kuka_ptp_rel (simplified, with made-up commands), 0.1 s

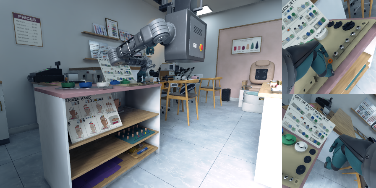R joints 97 70 -74 110 76 -82 40, 544 -332 1102, 1 0 -100, 100 -1 1, 11, tips 17 29 107, 17 65 108, 7 44 74, -10 40 66. L joints 67 16 -89 107 32 -80 74, 451 -92 817, 0 1 -100, -94 34 0, 17, tips 16 -25 106, 17 -69 108, 7 -43 74, -10 -40 66. Torso joints 269. Base. Camera -438 948 916, 65 -75 -15, -76 -65 0

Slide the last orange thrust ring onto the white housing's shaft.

R: GRIP(10.8)
L: PTP_REL {A1 -0.22, A2 -0.11, A3 -0.15, A4 -0.27, A5 -0.27, A6 0.21, A7 0.04}
L: GRIP(16.9)
